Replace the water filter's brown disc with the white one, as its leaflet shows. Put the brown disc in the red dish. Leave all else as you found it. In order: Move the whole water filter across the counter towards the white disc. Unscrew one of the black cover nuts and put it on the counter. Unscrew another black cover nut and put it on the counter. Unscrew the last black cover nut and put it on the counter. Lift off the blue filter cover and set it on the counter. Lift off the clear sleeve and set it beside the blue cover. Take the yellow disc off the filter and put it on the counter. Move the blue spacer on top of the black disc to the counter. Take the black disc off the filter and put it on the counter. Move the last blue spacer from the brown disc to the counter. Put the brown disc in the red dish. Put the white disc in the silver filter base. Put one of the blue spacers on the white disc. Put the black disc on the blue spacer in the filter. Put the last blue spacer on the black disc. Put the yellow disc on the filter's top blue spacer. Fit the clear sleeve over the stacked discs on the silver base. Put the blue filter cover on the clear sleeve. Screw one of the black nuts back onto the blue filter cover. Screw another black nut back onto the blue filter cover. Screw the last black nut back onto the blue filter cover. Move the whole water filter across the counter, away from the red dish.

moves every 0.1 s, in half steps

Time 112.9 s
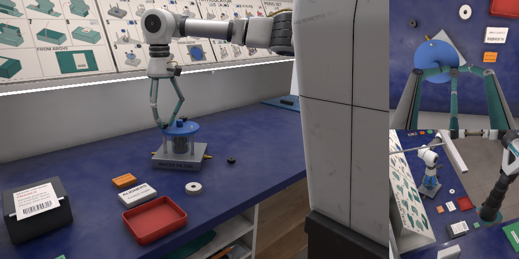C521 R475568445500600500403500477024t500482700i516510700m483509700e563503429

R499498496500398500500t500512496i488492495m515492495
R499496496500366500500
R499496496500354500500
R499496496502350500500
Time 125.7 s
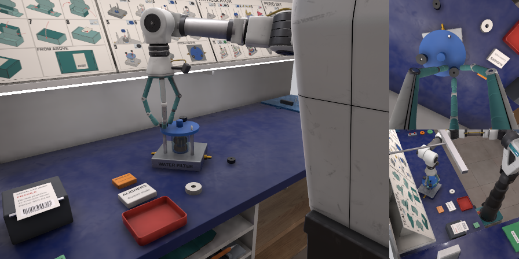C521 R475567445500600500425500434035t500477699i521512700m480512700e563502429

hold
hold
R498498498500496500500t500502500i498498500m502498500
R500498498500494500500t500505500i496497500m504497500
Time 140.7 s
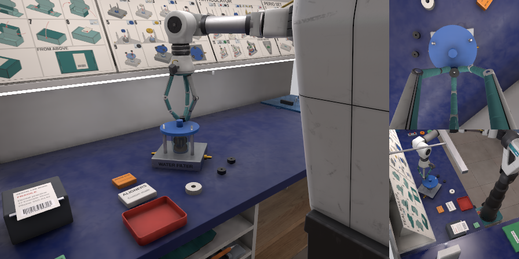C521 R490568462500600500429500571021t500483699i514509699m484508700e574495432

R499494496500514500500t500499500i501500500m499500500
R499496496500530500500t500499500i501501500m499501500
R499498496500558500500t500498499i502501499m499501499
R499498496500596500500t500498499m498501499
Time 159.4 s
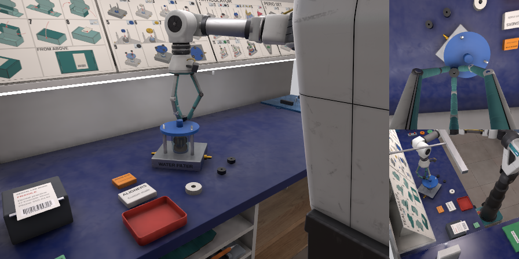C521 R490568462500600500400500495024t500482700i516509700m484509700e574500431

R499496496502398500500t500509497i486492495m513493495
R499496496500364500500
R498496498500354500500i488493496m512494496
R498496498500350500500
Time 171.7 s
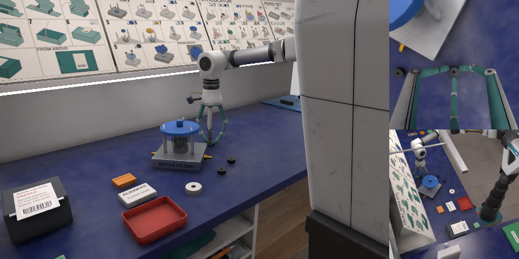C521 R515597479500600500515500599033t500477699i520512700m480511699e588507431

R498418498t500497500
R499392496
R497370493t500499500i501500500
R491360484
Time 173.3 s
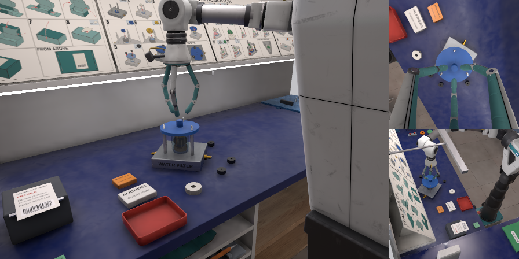C521 R488559449500600500518500598038t500475699i522513700m478513699e575493432

hold
hold
R500518498
R500536498
R500550498
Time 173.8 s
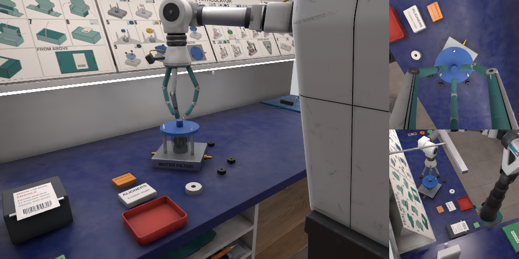C521 R488562449500600500518500598038t500475699i522513700m478513699e575494432

R498544498
R499530496
hold
hold
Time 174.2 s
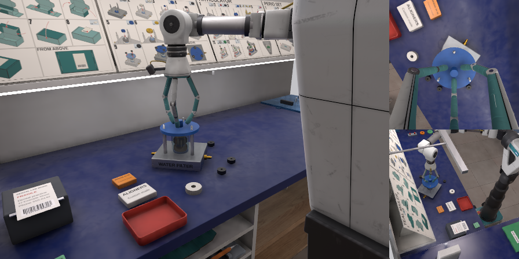C521 R488569450500600500518500598038t500475699i522513700m478513699e575497432

R501498496
hold
Rt500503500i497498500m502499500
Rt500508500i492495500m507496500
Rt500503500i498499500m502499500
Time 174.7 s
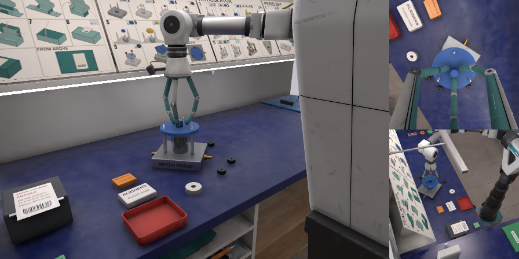C521 R488569449500600500518500598027t500480699i517510700m482510699e575497432

Rt500506498i492495497m508495497
Rt500502500i497498500m502499500
Rt500504501i496498501m503498501
Rt500502501i502502501m501499502
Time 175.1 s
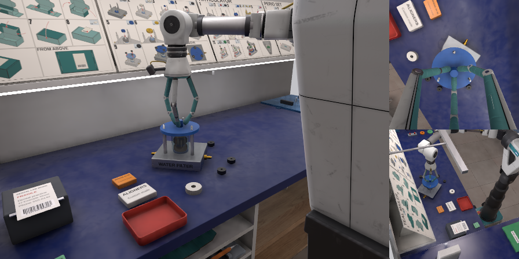C521 R488569449500600500518500598021t500483700i514508700m485508700e575497432

Rt500501500i499499499m501500500
Rt500506498i491494497m508496497
Rt500509496i487492495m511494495
R500494498t500509496i487493495m512493495
R501476496t500511496i485492494m514492494
R502452498t500512496i483490493m516490493
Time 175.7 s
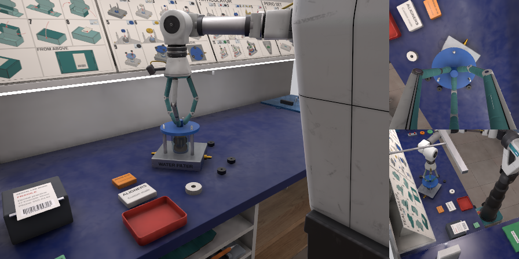C521 R488569449500600500518500598017t500485698i513507699m487507699e575497432

R511428506t500513496i482490493
R527420519m517490493
R559438545t500515495i479489491m519489492
R587464569t500517494i477487490m522487491
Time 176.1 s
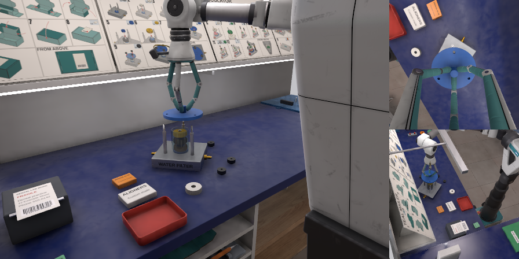C521 R492556453500600500518500598016t500486698i512507699m487507699e579491433

R612486588t500518494i475486489m523486490
R620494597
R624496600i476486489
R624496600
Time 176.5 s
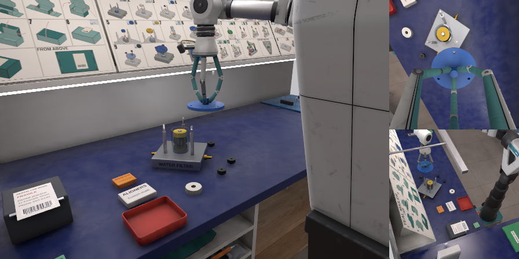C521 R512555469499600500518500598016t500486698i512507699m487507699e593491432

R624496598e560494493
R622502598e550492493
R615526592
R601556582
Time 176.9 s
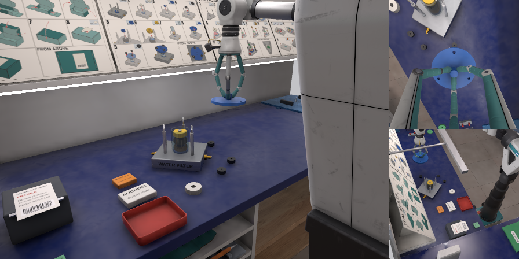C521 R533556487499600499518501598016t500486698i512507699m487507699e603490431

R573594556
R543620532
R518634512
R506630501
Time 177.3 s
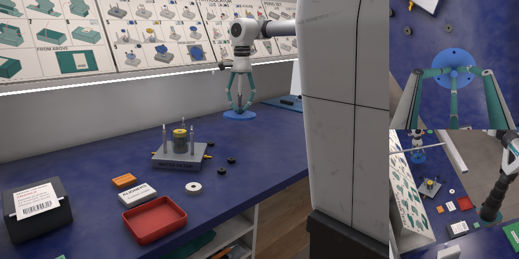C521 R543576495500600499518501598016t500486698i512507699m487507699e605497430

R501616496
R501598496
R501570496
R501544496
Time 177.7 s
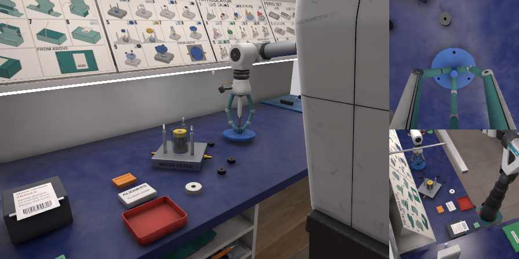C521 R543594496500600500518500598016t500486698i512507699m487507699e603505430

R499520496
hold
hold
hold
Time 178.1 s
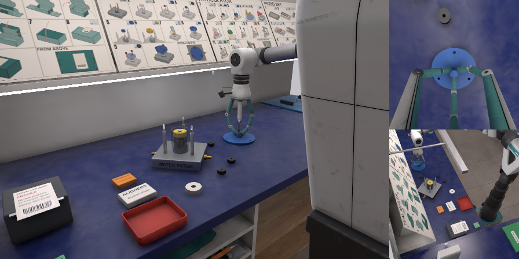C521 R543597496500600500518500598016t500486698i511507699m487507699e602506429

R499498496500504500500t500509497i488492495m512493495
R499498496500506500500t500499500i500500501m500500501
R499498496500506500500i501500500m499500500
Rt500499500i501501500m499501500
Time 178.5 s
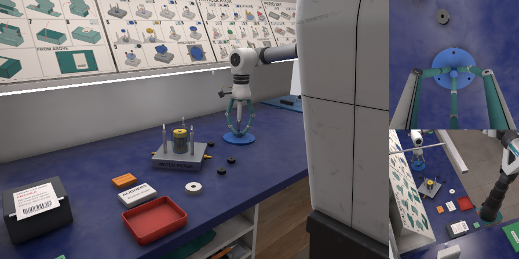C521 R543597495500600500521500598019t500484698i513508699m485508699e602506429

R501496496500502500500t500498500i501501499m499501499
R501488496t500497500i502501500m498501500
R501472496t500491500i509505500m492504500
R499450496t500486501i513508501m488507501
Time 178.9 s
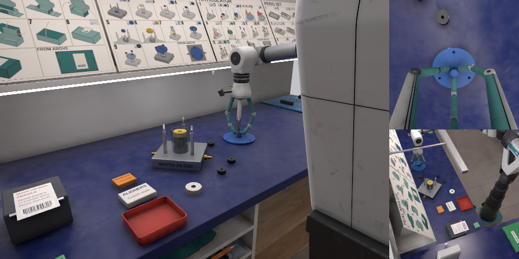C521 R543595495500600500521500598032t500477698i519511699m480511699e603505429

R499418496t500482501i516509500m485509500
R497390495t500483501i515508500m486509500
R490368488
R474360475i505503500
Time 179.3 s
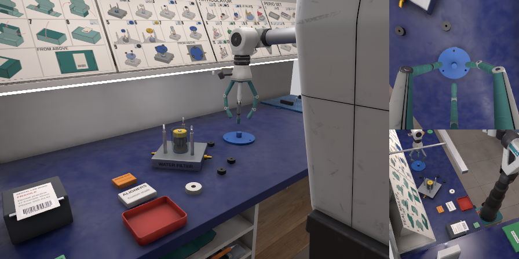C521 R542577495499600500521500598070t500458700i535520699m464521699e605499430

R446372453500498500500
R419398430
R398436412498498498500
R386464402498498498500e447488511
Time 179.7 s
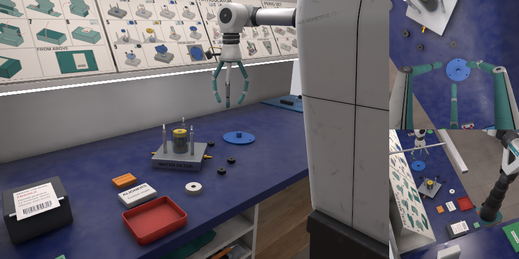C521 R529561483500600501520500598071t500458700i536521699m464521699e603492431

R380486399e441492509
R379494396e435496508
R379496396500498500500e432504506
R381498397
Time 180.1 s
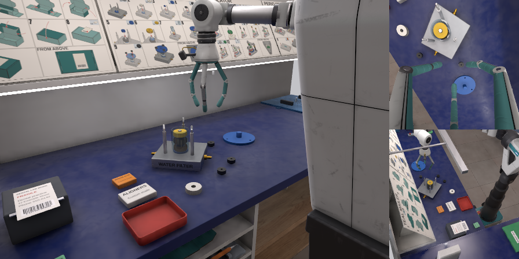C521 R508560466500600500519499598071t500458700i536521699m464521699e592491432

R384498401500498502500
R391502407
R416510426500498502500
R443518447
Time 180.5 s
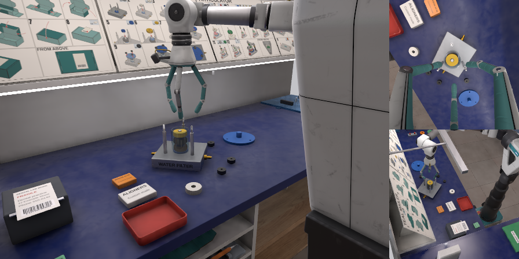C521 R490561451500600500518500598071t500458700i536521699m464521699e578492432

R471516472
R488510488
hold
hold
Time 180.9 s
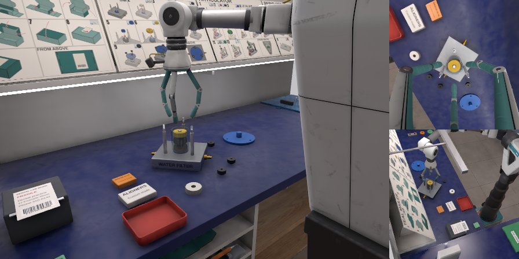C521 R488563449500600500518500598071t500458700i536521699m464521699e575494432

hold
hold
R501510496
R500526498
R500548498
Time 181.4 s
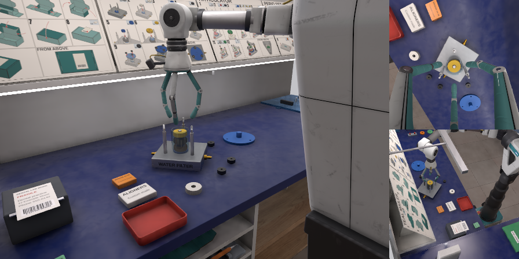C521 R488565449500600500518500598071t500458700i536521699m464521699e576495432

R500560498
R501558496
R499542496500500500500
R499522496
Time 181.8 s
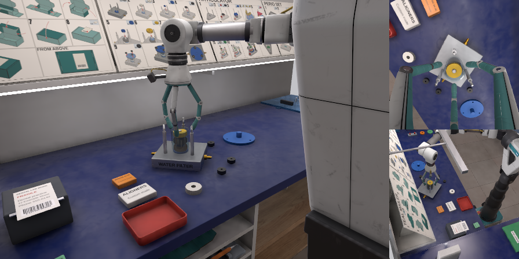C521 R488575450500600500518500598071t500458700i536521699m464521699e575499432

hold
hold
hold
Rt500503500i498499500m502499500
Rt500505500i496498500m504498500
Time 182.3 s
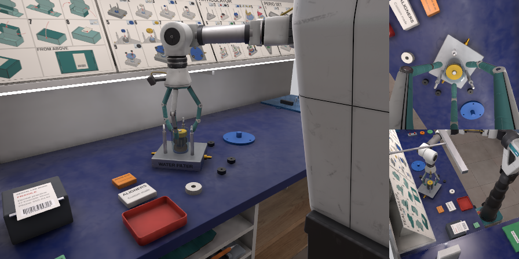C521 R488576449500600500518500598069t500459700i535521699m464521699e575500432

Rt500505500
Rt500505500i496498500m504498500
Rt500505500i496497500m504498500
Rt500504500i496497500m504498500
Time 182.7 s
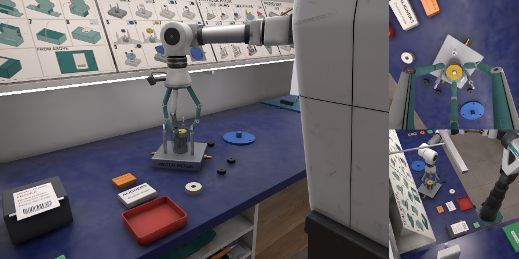C521 R488576449500600500518500598057t500466700i530517699m470518699e575500432

hold
Rt500507498i491495498m508495498
Rt500513497i485491496m515491496
Rt500514496i482490495m517490495
R500494498t500513497
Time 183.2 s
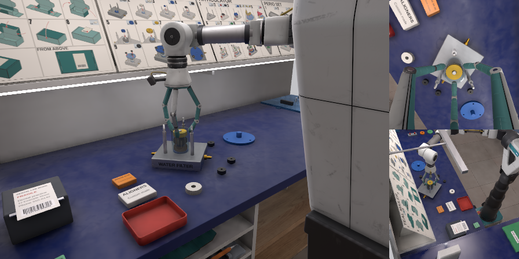C521 R488576449500600500518500598053t500468699i529517699m471517699e575500432

R500478498m517489496
R500454498
R501418496
R501392496
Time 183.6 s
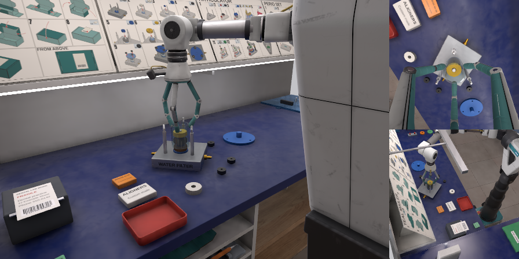C521 R488570450500600500518500598053t500468699i529517699m471518699e576497432

R501374496
R507372497
R532390504
R565418510
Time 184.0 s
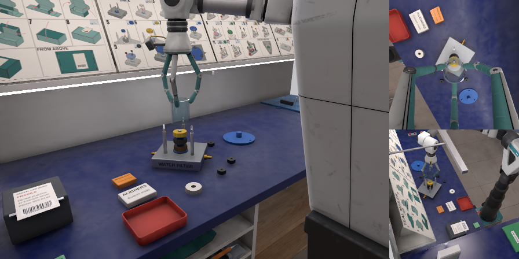C521 R489549450500600500518500598053t500468699i529517699m471518699e576488432

R606454520
R634478525
R649492528
R653496528
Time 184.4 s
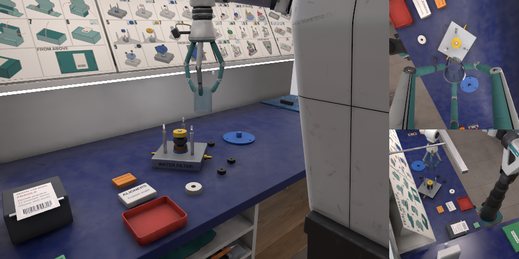C521 R510544454499600500518500598053t500468699i529517699m471518699e595486432

R653498528
R653498528
R653500528e623500460
R651506528e619498453
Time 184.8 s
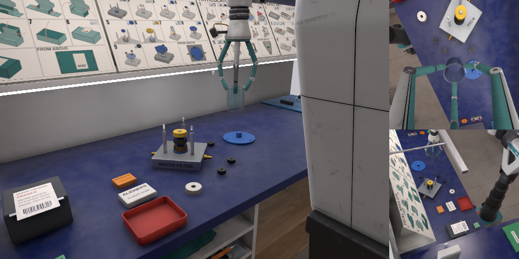C521 R537544460499600500518500598053t500468699i529517699m471518699e618487426

R638532525
R618564520
R581600513
R548620507500500498500
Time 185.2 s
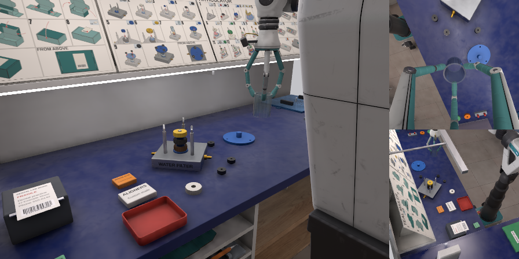C521 R558554464499600500518500598053t500468699i529517699m471518699e635489418

R518630501
R504628499
R501614496
R499594496
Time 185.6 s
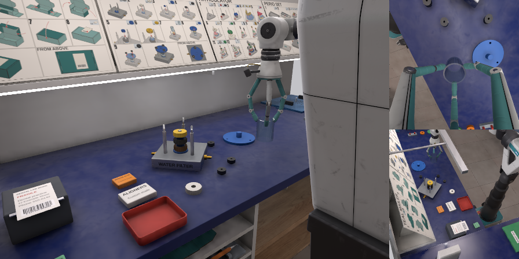C521 R561576465500600500518500598053t500468699i529517699m471518699e636494418

R499566496
R499542496
R498520498
hold
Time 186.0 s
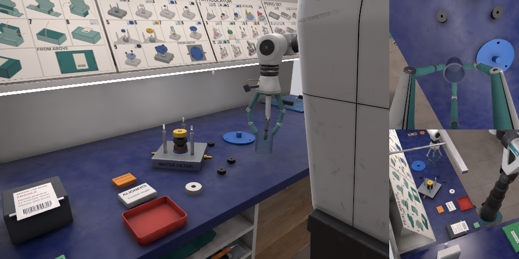C521 R561586464500600500518500598053t500468699i529517699m471518699e635497418

hold
R501498496
hold
Rt500509499i487493497m513492497
R500498498500502500500t500503499i496498499m504497499
R498498498500506500500t500499500i501500500m499500500
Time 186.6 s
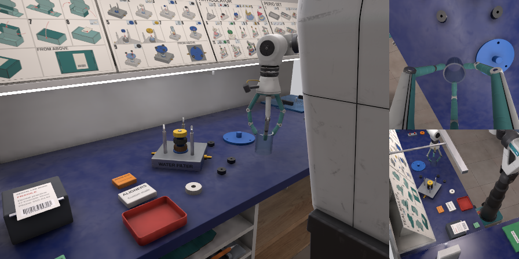C521 R561586465500600500519500598055t500467699i529517699m470518699e635497418

Rt500499500i501501500m499501500
R499496496500506500500t500499500i501501500m498501500
R501494496t500498500i502501500m498501500
R501488496t500494500i505503500m495503500
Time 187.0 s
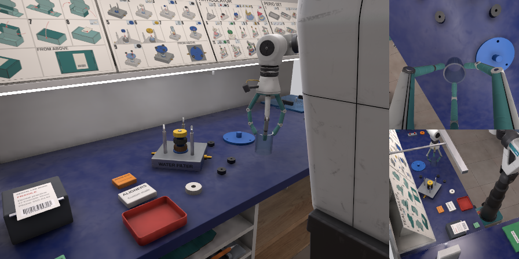C521 R561586464500600500522500598059t500465699i531518699m468519699e635497418

R500472498t500493500i506503500
R496448497t500494500
R483414495
R465386490t500499501e488472510
